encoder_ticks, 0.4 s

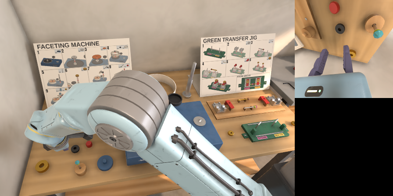R joints 29 44 -6 91 -24 41 -48, 541 -357 91, 4 -26 -96, -24 93 -26, 42. Torso joints 477. Base. Camera 344 29 690, -16 -69 -71, -98 19 4
2381,2543,1984,3088,1777,2518,1506,42,477,0,0,2048

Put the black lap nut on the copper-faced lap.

2513,2605,2090,3029,1840,2635,1325,42,477,0,0,2048
